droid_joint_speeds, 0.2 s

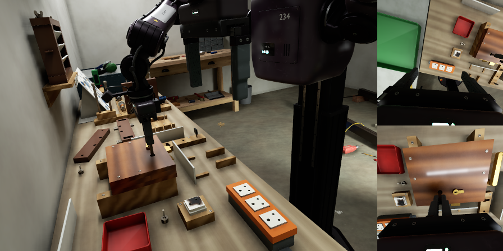R joints 109 5 -123 66 -69 30 -20, 583 -50 154, 0 0 -100, -16 -99 0, 7. L joints 141 24 -141 75 -81 49 124, 555 266 355, 0 0 -100, 0 -100 0, 110. Torso joints 740. Base. Camera 774 592 445, -42 -83 -37, -87 48 -11

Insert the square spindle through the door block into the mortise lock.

[-0.04, 0.00, -0.01, -0.01, 0.03, -0.03, 0.01, 1.00, 0.00, 0.00, 0.00, 0.00, 0.00, 0.00, 0.00, 0.00, 0.000, 0.000, 0.000, 0.00]
